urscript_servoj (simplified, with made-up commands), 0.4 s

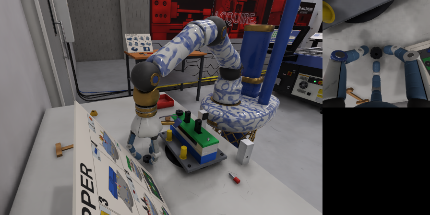R joints -9 52 -5 63 4 66 -19, 653 73 26, 0 0 -100, 92 40 0, 36, tips 0 -26 147, 22 13 147, -23 14 147. Torso joints 486. Base. Camera 899 411 394, -60 -67 -44, -75 66 2
servoj([-0.1630, 0.9010, -0.0806, 1.0948, 0.0705, 1.1432, -0.3258])
rq_move(190)
set_thumb([0.000, -0.026, 0.147])
set_index([0.022, 0.013, 0.147])
set_middle([-0.023, 0.014, 0.147])
set_torso([0.486])
set_base([0.000, 0.000, 0.0000])

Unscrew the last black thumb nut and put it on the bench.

servoj([-0.1628, 0.7822, -0.0761, 1.1519, 0.0585, 1.2036, -0.3478])
rq_move(189)
set_index([0.023, 0.013, 0.147])
